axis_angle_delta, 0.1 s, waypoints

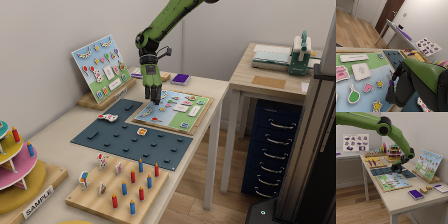R 124 -628 36, 7 0 -100, 83 55 6, 8, tips 18 30 107, 18 62 108, 7 45 65, -10 42 58. Base. Camera 917 -229 522, -79 -35 -51, -40 92 -1

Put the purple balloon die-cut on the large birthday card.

position: -3.2 -0.1 0.1; rotation: -0.19 -0.32 0.93 1.4; gripper: 0.0; thumb: -0.1 0.2 -0.1; index: 0.1 -0.5 -0.3; middle: 0.0 0.0 0.0; ring: 0.0 -0.1 0.1
base: 0.0 0.0 -0.1
